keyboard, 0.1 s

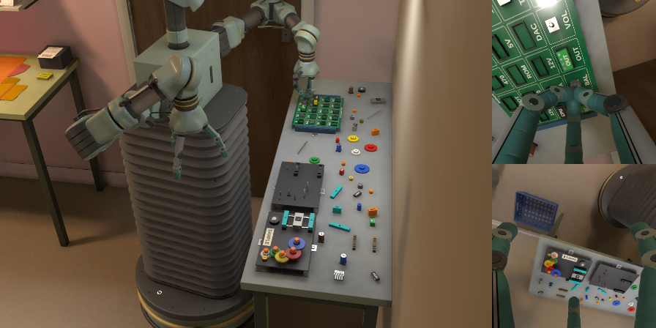R -174 843 1203, 0 100 0, 38 0 92, 142, tips 0 -82 147, 71 41 147, -71 41 147. L 184 1099 1955, 0 100 0, -100 0 1, 1, tips 0 8 147, 8 -5 147, -7 -4 146. Base. Camera 1164, -3 59 81, 100 4 0

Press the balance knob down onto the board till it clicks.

R> a1 L> d13 r3 s12 q1 z26 thumb 0 3 1 index 2 0 0 middle -1 -1 0
